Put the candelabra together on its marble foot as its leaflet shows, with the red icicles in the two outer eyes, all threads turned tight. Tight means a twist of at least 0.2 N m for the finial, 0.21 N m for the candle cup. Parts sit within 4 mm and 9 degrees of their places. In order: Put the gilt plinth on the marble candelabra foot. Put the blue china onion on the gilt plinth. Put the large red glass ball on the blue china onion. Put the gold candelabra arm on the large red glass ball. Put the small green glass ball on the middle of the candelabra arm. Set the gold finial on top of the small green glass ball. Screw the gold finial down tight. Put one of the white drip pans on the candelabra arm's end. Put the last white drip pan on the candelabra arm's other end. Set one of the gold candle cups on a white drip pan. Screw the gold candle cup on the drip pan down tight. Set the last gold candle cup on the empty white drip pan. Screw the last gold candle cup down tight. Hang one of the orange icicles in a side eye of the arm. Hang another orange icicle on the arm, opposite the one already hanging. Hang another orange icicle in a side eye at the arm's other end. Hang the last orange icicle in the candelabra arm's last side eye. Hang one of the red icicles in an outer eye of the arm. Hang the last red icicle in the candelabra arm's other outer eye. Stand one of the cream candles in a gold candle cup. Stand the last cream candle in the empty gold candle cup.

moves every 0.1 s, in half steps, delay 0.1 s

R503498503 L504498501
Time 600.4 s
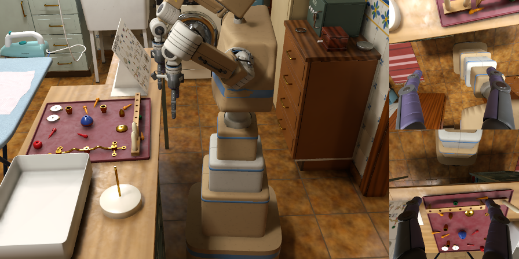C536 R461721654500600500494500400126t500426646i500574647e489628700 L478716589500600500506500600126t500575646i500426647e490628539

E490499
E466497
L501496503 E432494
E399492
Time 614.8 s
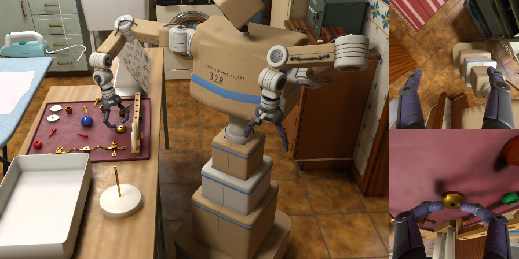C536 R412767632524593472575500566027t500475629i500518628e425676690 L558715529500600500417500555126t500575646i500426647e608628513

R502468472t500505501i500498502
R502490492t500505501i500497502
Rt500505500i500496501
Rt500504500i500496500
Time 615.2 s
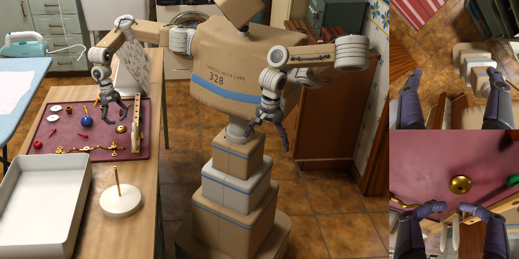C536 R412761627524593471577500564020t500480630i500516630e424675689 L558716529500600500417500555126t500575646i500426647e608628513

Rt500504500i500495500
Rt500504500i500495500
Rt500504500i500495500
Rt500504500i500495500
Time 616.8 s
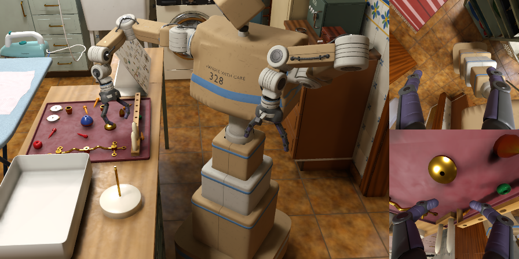C536 R412762632525593472575500566059t500462639i500538638e425676691 L558715529500600500417500555126t500575646i500426647e608628513

R493494503500524500500
R487494505500540500500
R480492508500552500500
R474494517500562500500
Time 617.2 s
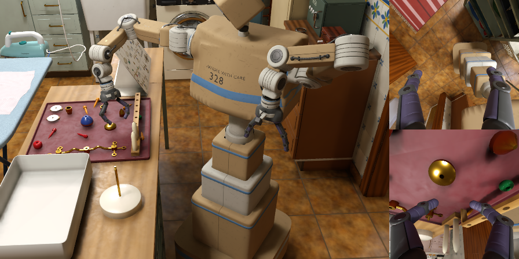C536 R410762632520593468584500554059t500462638i500538638e427676694 L558715529500600500417500555126t500575646i500426647e608628513

R468492524502566502500e530512533
R470490526502562500500
R473488523500554500500
R482500517500536500500
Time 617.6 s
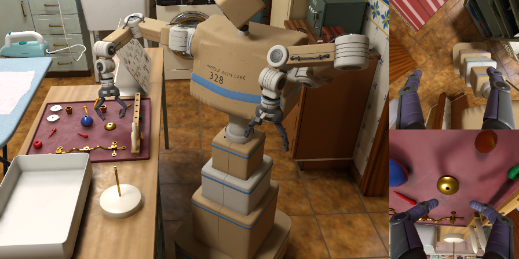C536 R402760637503593463600499507059t500462638i500538638e435678702 L558715529500600500417500555126t500575646i500426647e608627513

R492508507500520502500
R500508502
R502502500
hold
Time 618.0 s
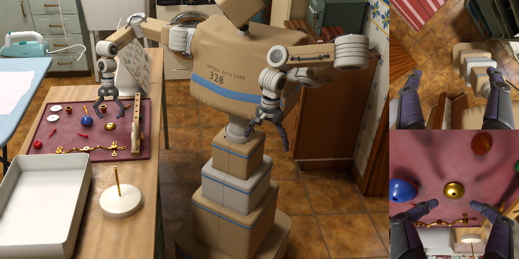C536 R400762638498593463600500493059t500462638i500538638e436678702 L558715529500600500417500555126t500575646i500426647e608627513

hold
R503510496
R502524492
R502530492498500500500
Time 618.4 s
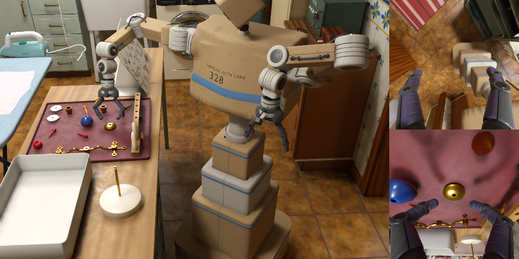C536 R400764638498593463600500494059t500462638i500538638e435678702 L558715529500600500417500555126t500575646i500426647e608627513

R501526494
R503522496
R503514496500500502500
R502504498
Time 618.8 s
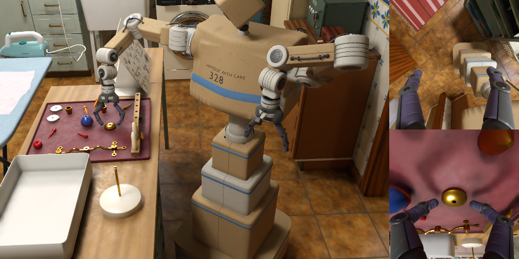C536 R400770637498593462600499494059t500462638i500538638e433678700 L558715529500600500417500555126t500575646i500426647e608627513

R502498498
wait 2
R502498500
R502502500
R502506500
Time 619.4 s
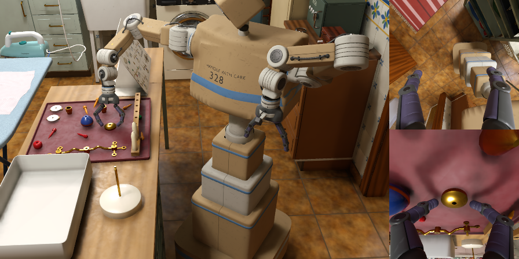C536 R400771636498593462600500494059t500462638i500538638e433678699 L558715529500600500417500555126t500575646i500426647e608627513

R502506500e498506498
R502504500
R504496501
Rt500499500
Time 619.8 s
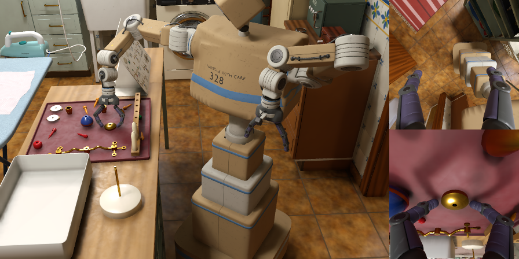C536 R400772636497592462600500494059t500462638i500538638e432679699 L558715529500600500417500555126t500575646i500426647e608628513

hold
hold
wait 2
R502500500t500503496i500497495
R502502500502500500500t500503499i500497499
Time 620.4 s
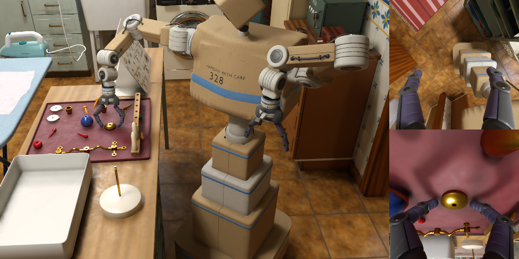C536 R400772636498593462600500494060t500461638i500538638e432679699 L558715529500600500417500555126t500575646i500426647e608628513

R504504503t500506499i500492499
R504504501t500507499i500491499
R504506501t500509498i500487497e491492492
R504508501t500508498i500488497e490490490
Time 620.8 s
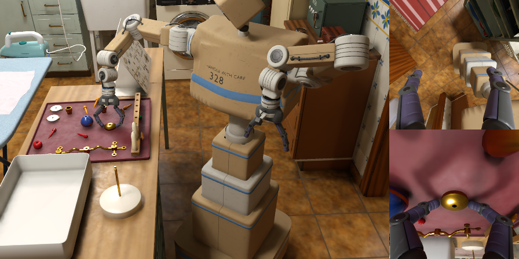C536 R400772636497593463600501494050t500466636i500532636e432679699 L558715529500600500417500555126t500575646i500426647e608628513

Rt500507497i500489496
R504506503
Rt500508497i500490496
Rt500508497i500490496
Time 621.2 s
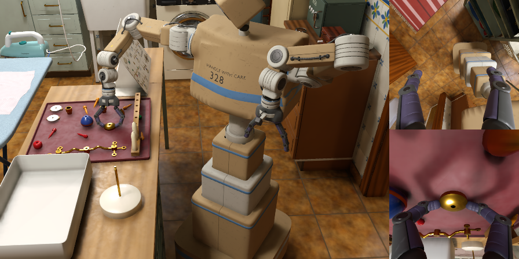C536 R400773636497593463600500494045t500467634i500529634e431677698 L558716529500600500417500555126t500575646i500426647e608627513

hold
hold
R504480503
R504456499t500508497i500490496
R509438469498502500500t500509496i500488493
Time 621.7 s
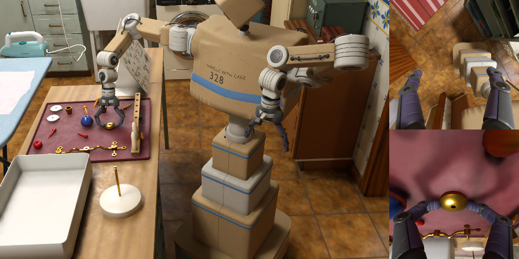C536 R400772636498593463600500494043t500469632i500528633e431677698 L558716529500600500417500555126t500575646i500426647e608627513

R514436435t500510495i500488493
R517448401496502501500
R520462384496504501500
R524470378496504501500
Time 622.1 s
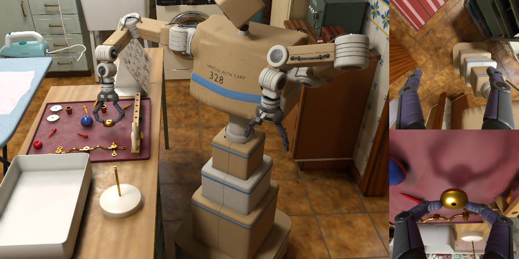C536 R402760621497592461600500492042t500470631i500529632e426676692 L558715529500600500417500555126t500575646i500426647e608627513

R526468375496506499500
R528466379496508499500
R529460379498510500500
R531454380500512500500e462466378 Le498500500
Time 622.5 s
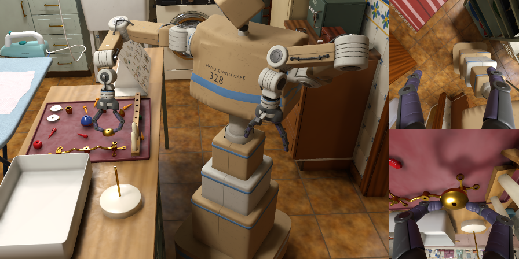C536 R406755598495591460599500488042t500470631i500529632e418673678 L558715529500600500417500555126t500575646i500426647e608627513

R533452382502512500500
R533448384504514501500
R535446385504514499500
R534446387502514500500
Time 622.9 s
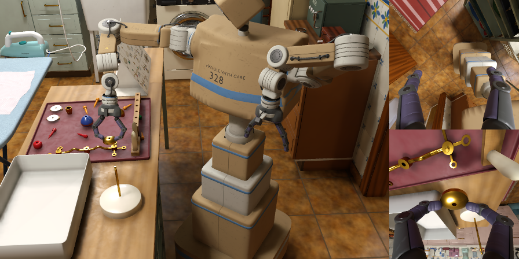C536 R413745570491592462597500478042t500470631i500529632e412664645 L558715529500600500417500555126t500575646i500426647e608627513

R534446387502512500500
R534446387502510500500
R534446387502508500500
R534448387e561468386
